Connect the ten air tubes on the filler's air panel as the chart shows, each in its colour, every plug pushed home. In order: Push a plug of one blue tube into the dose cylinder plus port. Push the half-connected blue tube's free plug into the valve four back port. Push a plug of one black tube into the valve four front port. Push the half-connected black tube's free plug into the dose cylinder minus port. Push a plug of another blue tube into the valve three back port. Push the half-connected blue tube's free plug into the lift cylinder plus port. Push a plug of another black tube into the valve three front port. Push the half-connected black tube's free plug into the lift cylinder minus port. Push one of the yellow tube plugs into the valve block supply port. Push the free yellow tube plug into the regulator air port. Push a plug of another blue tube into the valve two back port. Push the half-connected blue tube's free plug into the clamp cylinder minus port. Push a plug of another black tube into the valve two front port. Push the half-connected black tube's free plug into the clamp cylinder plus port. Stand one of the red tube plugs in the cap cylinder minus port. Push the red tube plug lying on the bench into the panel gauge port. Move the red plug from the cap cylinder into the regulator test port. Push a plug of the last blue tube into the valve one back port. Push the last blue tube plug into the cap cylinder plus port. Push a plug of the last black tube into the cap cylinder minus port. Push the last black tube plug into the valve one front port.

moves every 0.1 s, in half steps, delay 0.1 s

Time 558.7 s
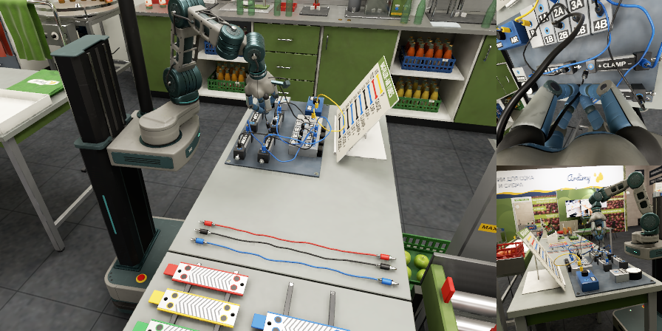C536 R514644533515593533408525469007t500487659i513500659m500513658r489500658e450564547

Ri492500499m500494500r507500500
Rt500503498i491500498m500493499r508500499
Ri495500498m500492499r509500498
Ri495500497m500490498
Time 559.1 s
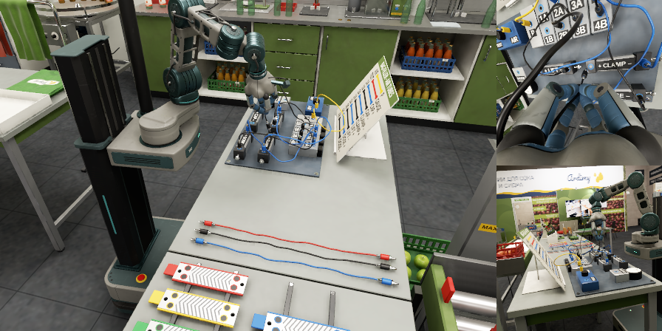C536 R514644533515593533408525469006t500487660i512500661m500512660r490500661e450564547

Rt500506497i492500496m500493497r508500496
Rt500509496i486500494m500488493r514500493
Rt500513494i481500490m500483489r520500489
Rt500515492i477500487m500479487r523500486
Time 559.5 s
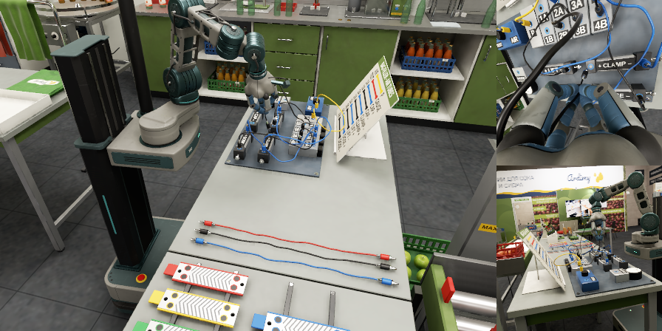C536 R514644533515593533408525469004t500488659i511500660m500511660r491500661e450564547

hold
hold
hold
hold
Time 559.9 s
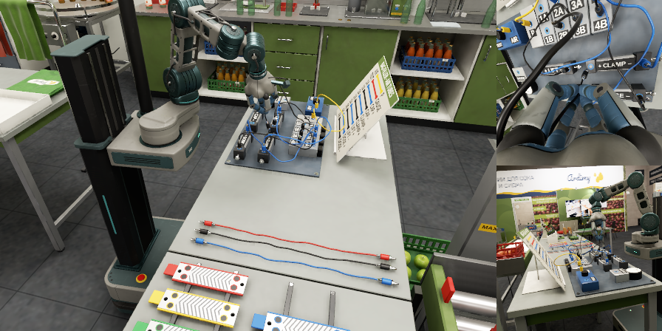C536 R514644533515593533408525469003t500488659i511500660m500511660r492500660e450564547

hold
R501500497
hold
R503500497
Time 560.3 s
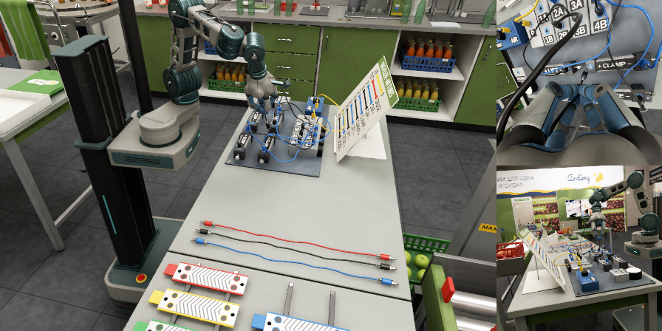C536 R514644533515593533408525469003t500488659i511500660m500511660r492500660e450564546

R504500494
R504500494
R503500492
R503498492
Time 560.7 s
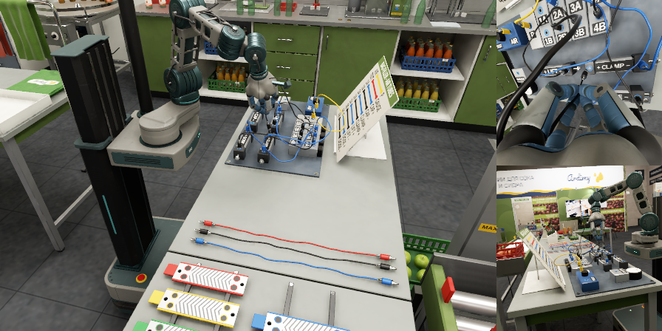C536 R515644532515593533408525469003t500488659i511500660m500511660r492500660e451564546

R505498491
R504500494
R503500497
R503500497
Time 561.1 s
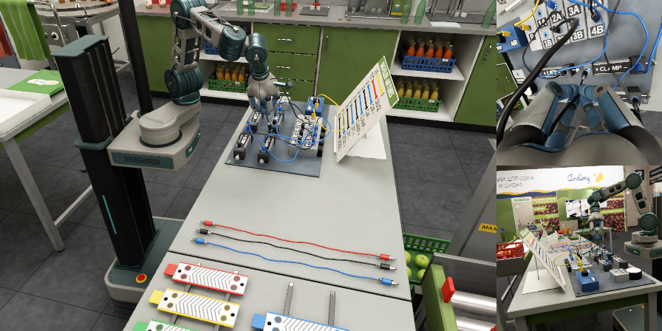C536 R516644530515593533408525469003t500488659i511500660m500511660r492500660e452564545

R502500495
hold
hold
hold
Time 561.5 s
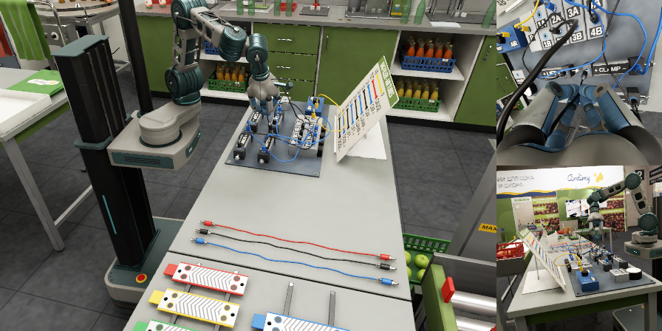C536 R516644530515593533408525469003t500488659i511500660m500511660r492500660e453564544

hold
hold
hold
hold
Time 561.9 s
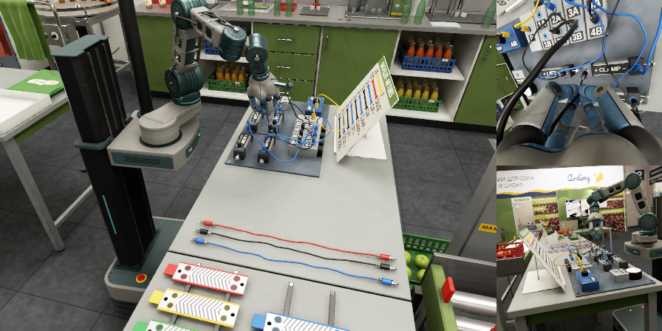C536 R516644530515593533408525469003t500488659i511500660m500511660r492500660e453564544

hold
hold
hold
hold
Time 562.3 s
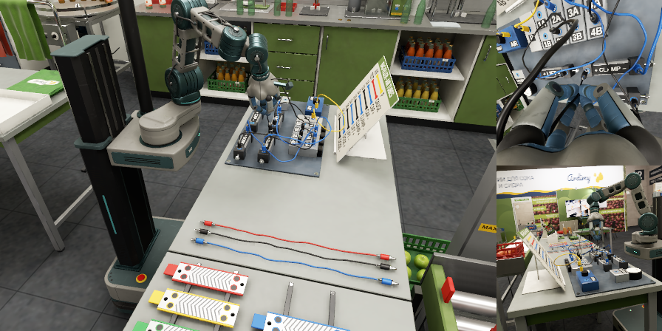C536 R516644530515593533408525469003t500488659i511500660m500511660r492500660e453564544

hold
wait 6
R497500499
hold
R497500499
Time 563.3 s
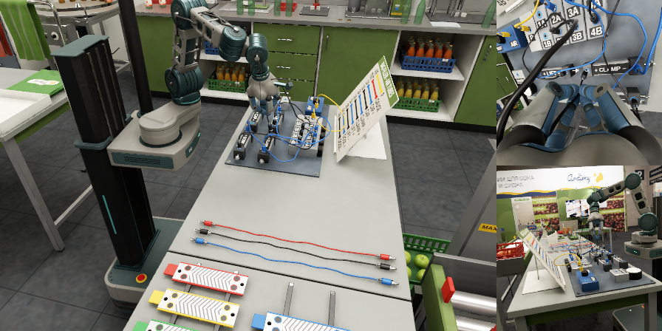C536 R516644530515593533408525469003t500488659i511500660m500511660r492500660e453564544

R497500499
R497500497
hold
hold
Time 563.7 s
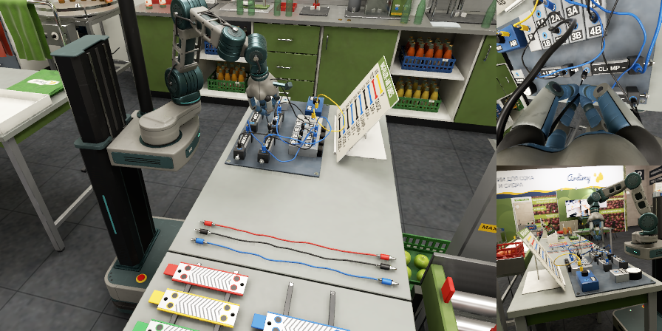C536 R515644529515593533408525469003t500488659i511500660m500511660r492500660e452564544

hold
hold
hold
hold
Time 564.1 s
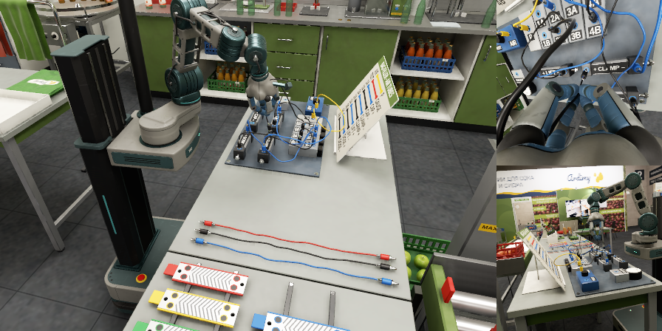C536 R515644529515593533408525469003t500488659i511500660m500511660r492500660e452564544

hold
hold
hold
hold
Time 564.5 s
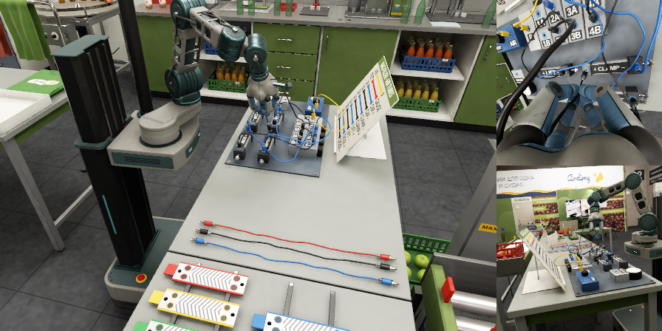C536 R515644529515593533408525469003t500488659i511500660m500511660r492500660e452564544

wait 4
R498502501
hold
R498502501
R500504500
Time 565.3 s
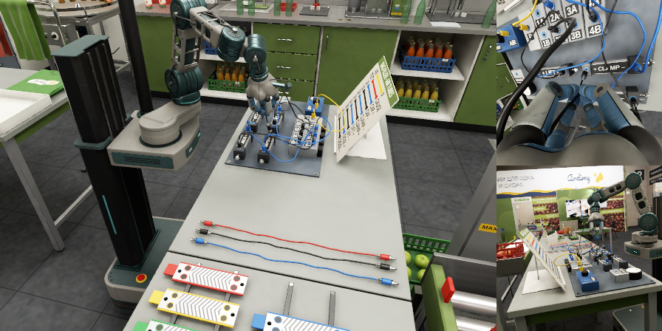C536 R515644529515593533408526469003t500488659i511500660m500511660r492500660e452564544

R501504502
R499504503
hold
R500502500
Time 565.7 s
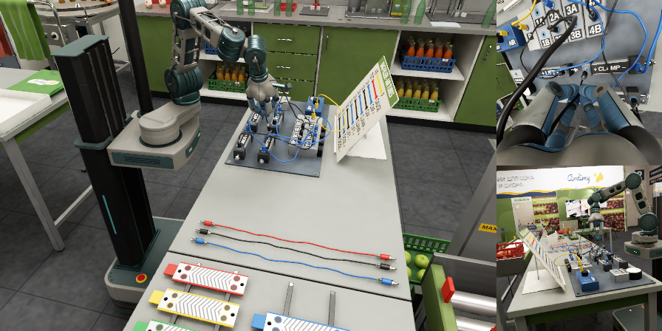C536 R515645530515593533408525469003t500488659i510500660m500511660r492500660e452564545

R500502500
hold
hold
hold
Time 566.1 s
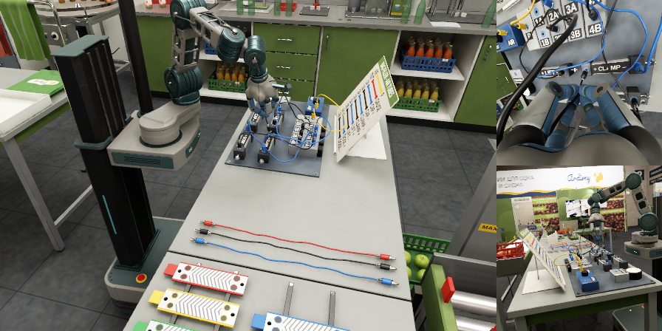C536 R515646530515593533408525469003t500488659i510500660m500511660r492500660e452564545

hold
hold
hold
hold
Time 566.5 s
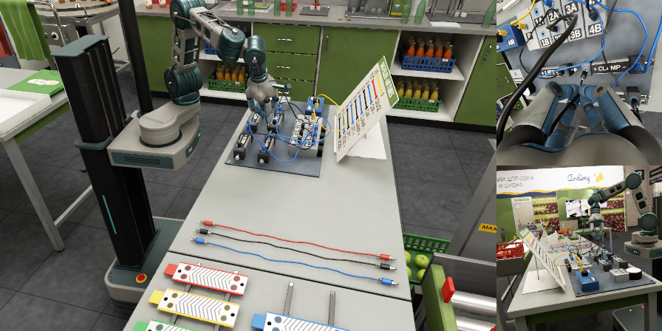C536 R515645530515593533408525469003t500488659i511500660m500511660r492500660e452564545

hold
hold
hold
hold
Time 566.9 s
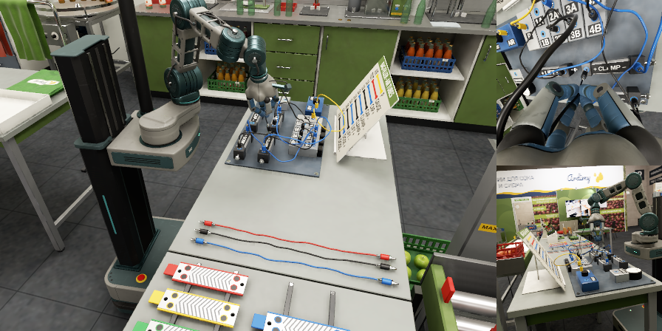C536 R515645530515593533408525469003t500488659i511500660m500511660r492500660e452564545

hold
hold
hold
hold
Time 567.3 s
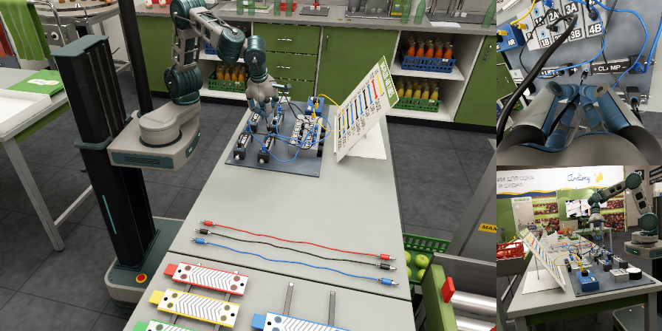C536 R515645530515593533408525469003t500488659i511500660m500511660r492500660e452564545

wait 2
R500502500
hold
R498502501
R498502501
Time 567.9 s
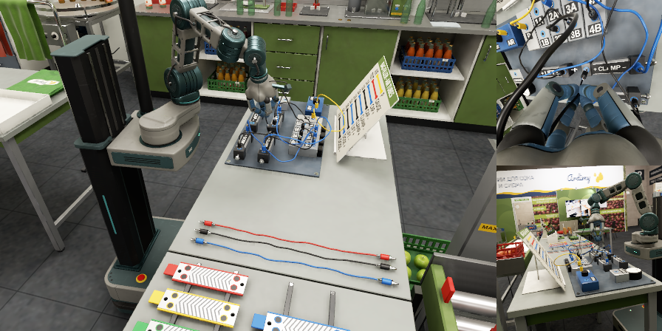C536 R515646530515593533408525469003t500488659i511500660m500511660r492500660e452564545

R500504500
R500504500
hold
hold
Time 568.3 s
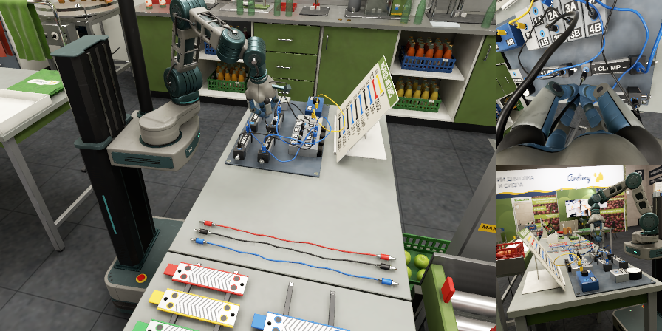C536 R515647530515593533408525469003t500488659i510500660m500511660r492500660e452564545

R500502500
hold
hold
hold
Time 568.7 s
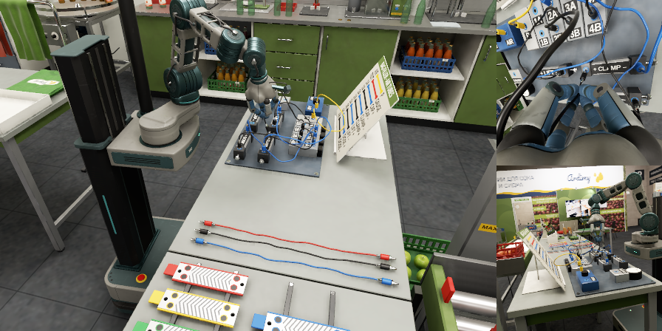C536 R515647530515593533408525469003t500488659i511500660m500511660r492500660e452564545

hold
hold
hold
hold
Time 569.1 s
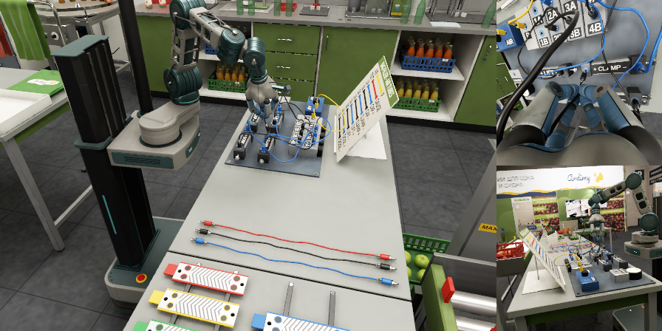C536 R514647530515593533408525469003t500488659i511500660m500511660r492500660e452564545

hold
hold
hold
hold
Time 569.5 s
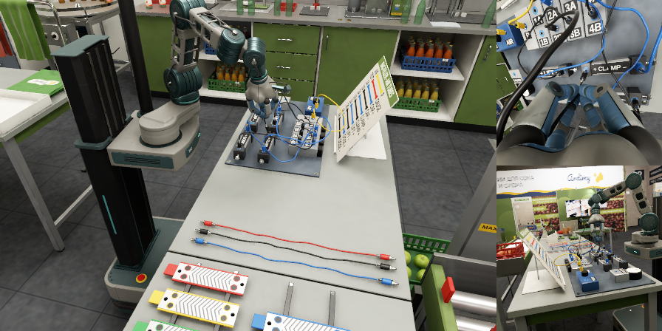C536 R515647530515593533408525469003t500488659i511500660m500511660r492500660e452564545

hold
hold
hold
hold
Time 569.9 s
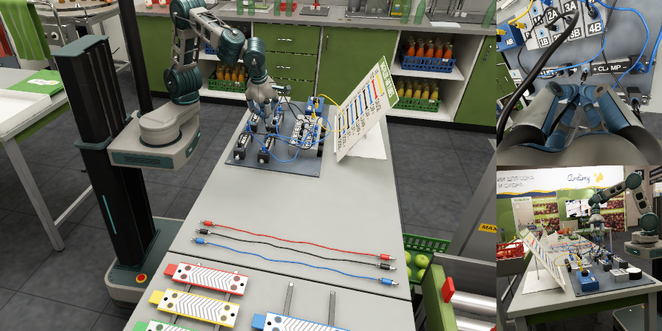C536 R515647530515593533408525469003t500488659i511500660m500511660r492500660e452564545

hold
hold
hold
hold
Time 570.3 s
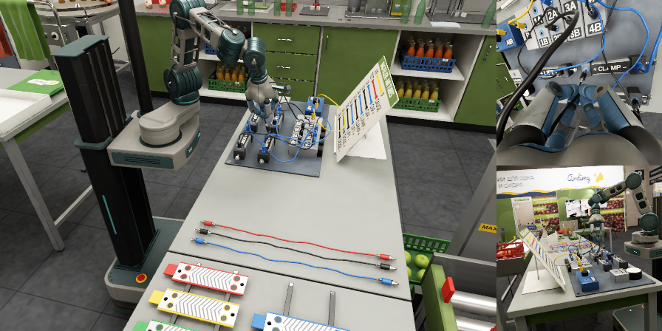C536 R514647530515593533408525469003t500488659i511500660m500511660r492500660e452564545

hold
R501500502
R503502503
R505504502
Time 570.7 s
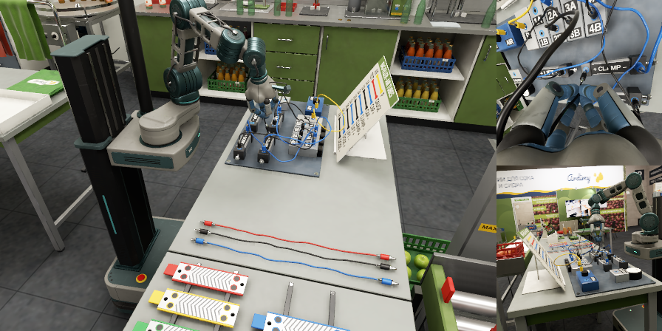C536 R515647530515593533408525469003t500488659i511500660m500511660r492500660e452564545

R507506501
R507506501
R507506501
R507504501
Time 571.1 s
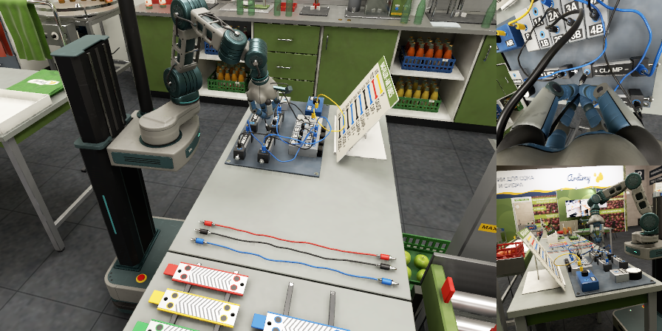C536 R516648531515593533408525469003t500488659i511500660m500511660r492500660e453565544

R507504501
R505504502
R505502502
hold
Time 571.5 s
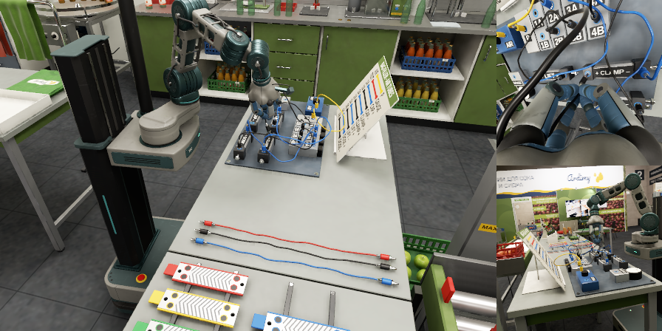C536 R517649531515593533408525469003t500488659i511500660m500510660r492500660e454565544

hold
hold
hold
hold
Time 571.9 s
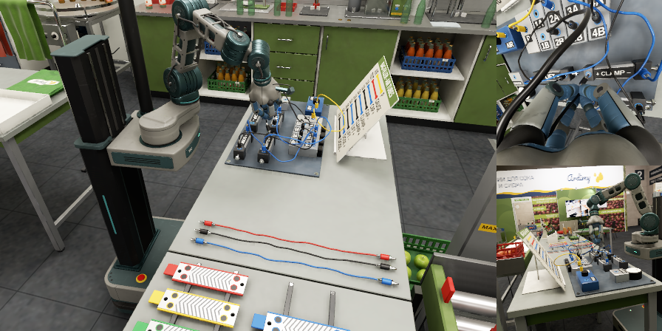C536 R518649531515593533408525469003t500488659i511500660m500510660r492500660e454565544

hold
hold
hold
hold
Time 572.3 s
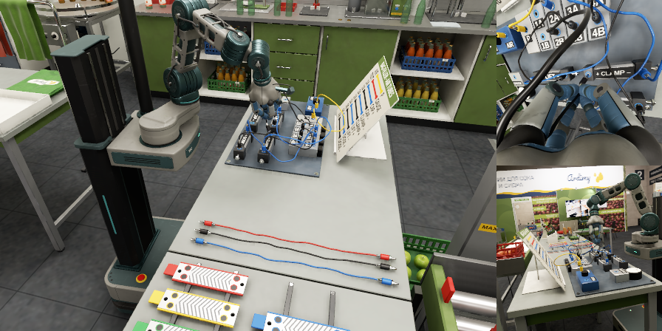C536 R518649531515593533408525469003t500488659i511500660m500510660r492500660e454565544

hold
hold
hold
hold
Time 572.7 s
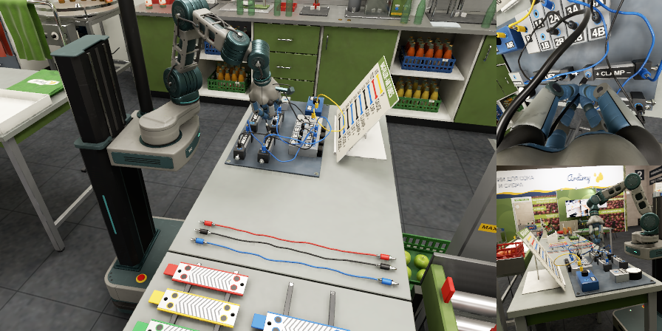C536 R518649531515593533408525469003t500488659i511500660m500510660r492500660e454565544

hold
hold
hold
hold
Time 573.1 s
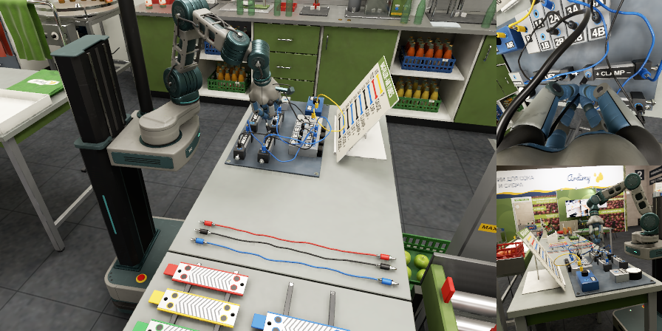C536 R518649531515593533408525469003t500488659i511500660m500510660r492500660e454565544

hold
hold
hold
hold
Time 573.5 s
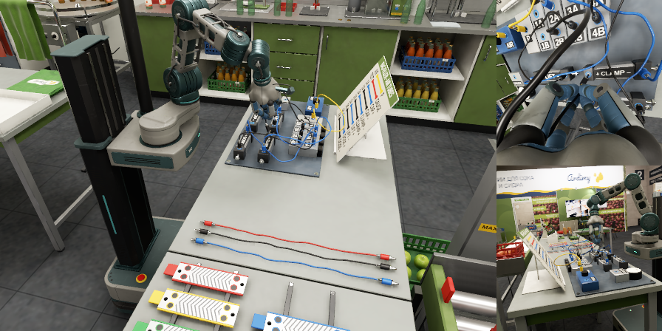C536 R518649531515593533408525469003t500488659i511500660m500510660r492500660e454565544

hold
hold
hold
hold
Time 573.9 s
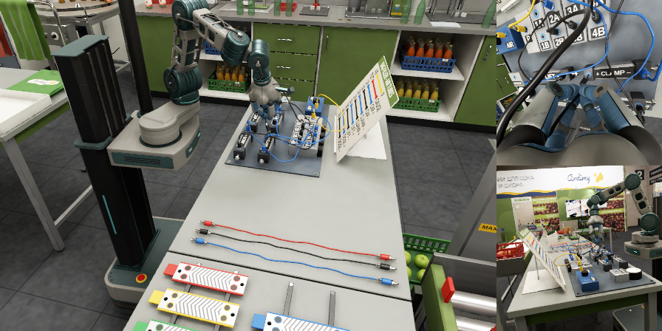C536 R518649531515593533408525469003t500488659i511500660m500510660r492500660e454565544

hold
hold
hold
hold
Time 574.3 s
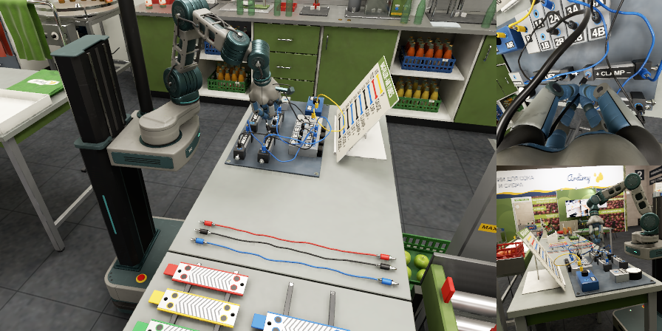C536 R518649531515593533408525469003t500488659i511500660m500510660r492500660e454565544

hold
hold
hold
hold
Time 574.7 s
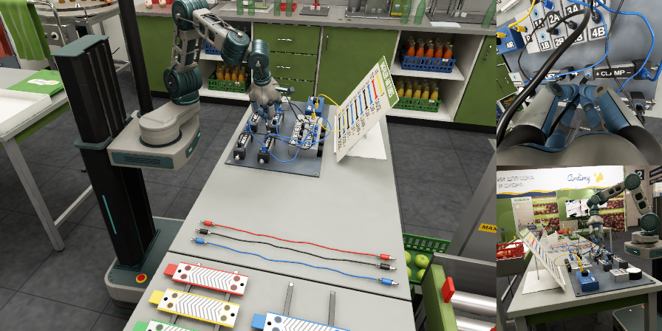C536 R518649531515593533408525469003t500488659i511500660m500510660r492500660e454565544

hold
hold
hold
hold
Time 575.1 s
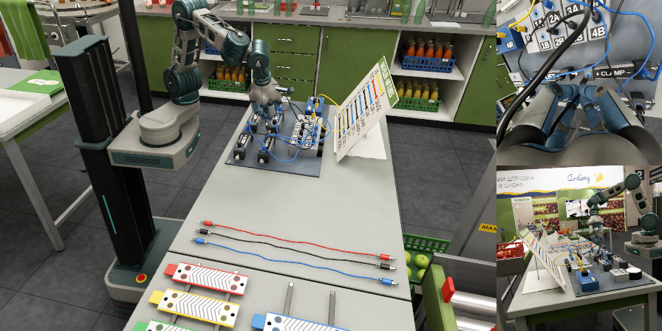C536 R518649531515593533408525469003t500488659i511500660m500510660r492500660e454565544

hold
hold
hold
hold
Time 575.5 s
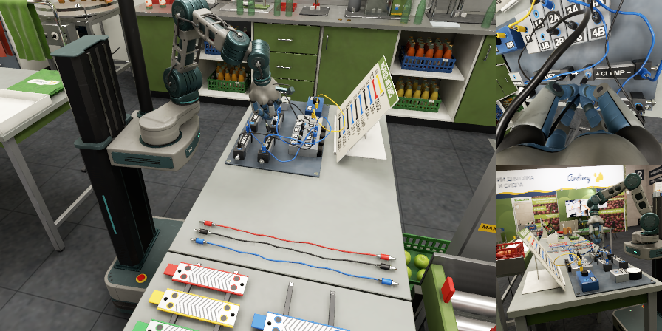C536 R518649531515593533408525469003t500488659i511500660m500510660r492500660e454565544

hold
hold
hold
hold
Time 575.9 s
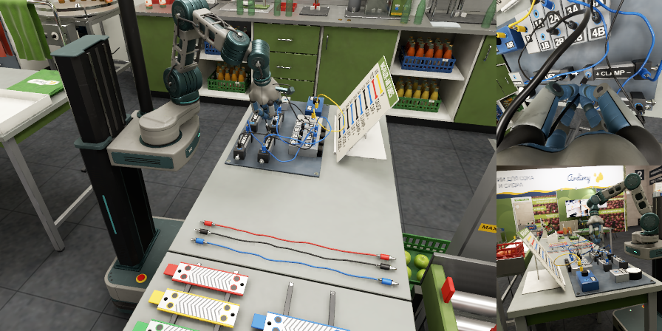C536 R518649531515593533408525469003t500488659i511500660m500510660r492500660e454565544

hold
hold
hold
hold
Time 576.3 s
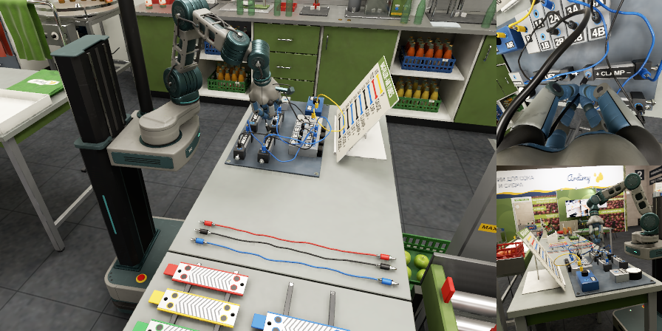C536 R518649531515593533408525469003t500488659i510500660m500510660r492500660e454565544

hold
hold
R497496499
R496494500
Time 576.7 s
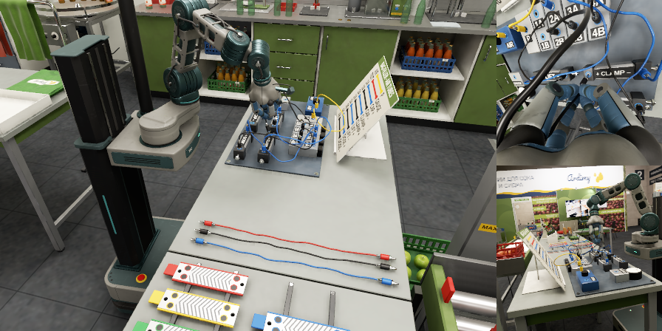C536 R518649531515593533408525469003t500488659i510500660m500510660r492500660e454565544

R495492498
R497492497
R497494497
R497494499
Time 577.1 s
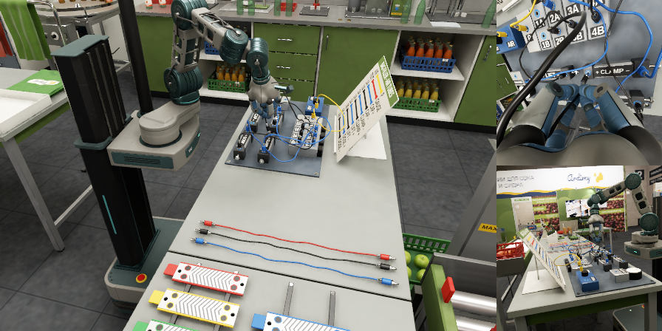C536 R517647531515593533408526469003t500488659i510500660m500510660r492500660e453564544

R497494499
hold
hold
hold
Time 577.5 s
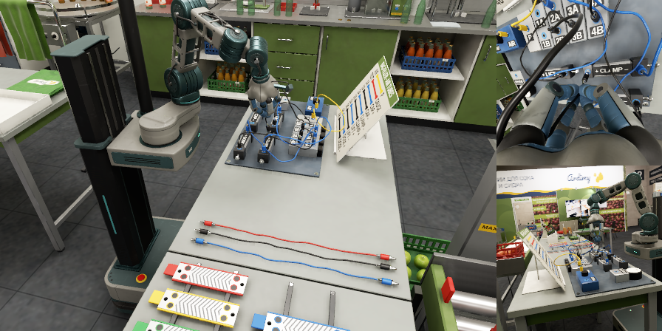C536 R516646531515593533408525469003t500488659i510500660m500510660r492500660e453564544

hold
Rt500512493i481500489m500482489r519500488
Rt500507496i490500494m500491494r509500493
Rt500501498i499500497m500499497r499500496
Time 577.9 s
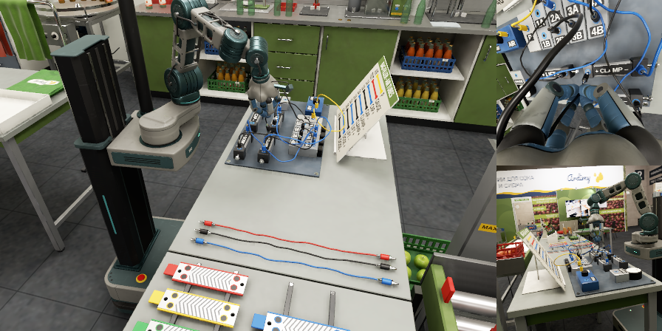C536 R516646531515593533408525469003t500488659i511500660m500511659r492500660e453564544

Rt500499499i502500498m500502498r496500498
Rt500499499i502500498r497500498
Ri501500498
hold
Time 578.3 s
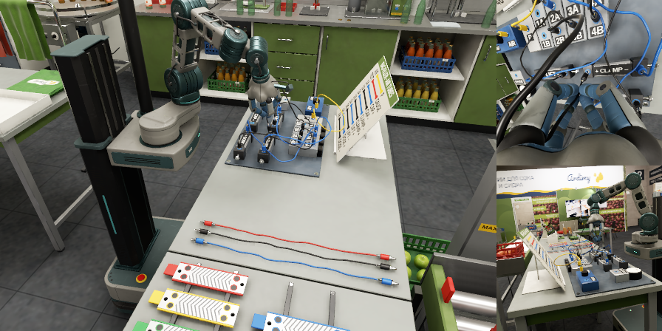C536 R516646531515593533408525469008t500487658i513500658m500513658r488500658e453564544

Rt500501499
Ri499500499
hold
hold
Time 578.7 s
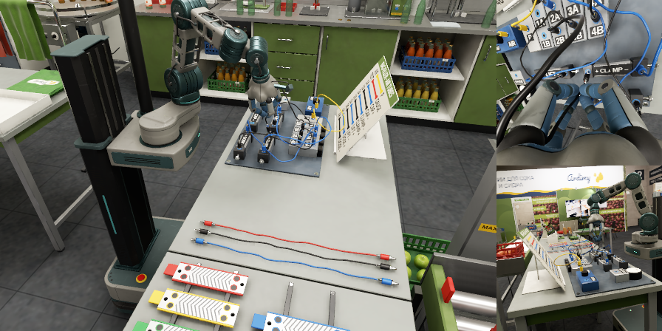C536 R516646531515593533408525469007t500487657i514500657m500513658r487500657e453564544

Rm500498499r502500499
Rt500504498i494500497m500493496r507500496
Rt500507497i490500495m500489494r511500494
Rt500508496i488500494m500487493r513500493
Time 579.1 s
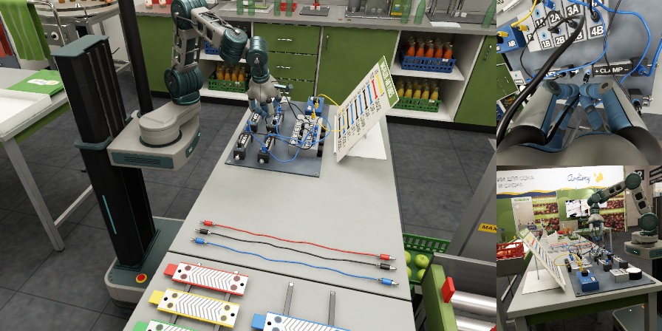C536 R516646531515593533408525469005t500488657i513500656m500511657r489500656e453564544

hold
Ri489500494
hold
Rr511500494
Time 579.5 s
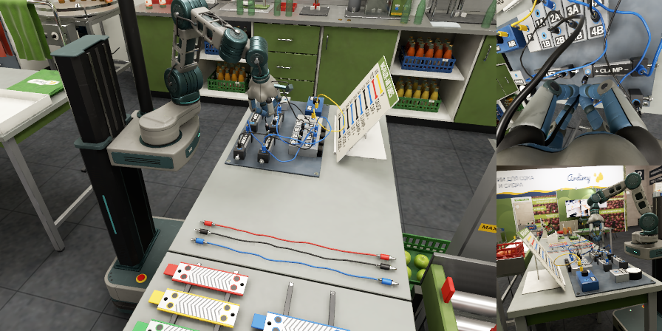C536 R516646531515593533408525469002t500489656i512500656m500510656r490500656e453564544

Rt500506497i490500495
Rm500490495r510500495
hold
hold
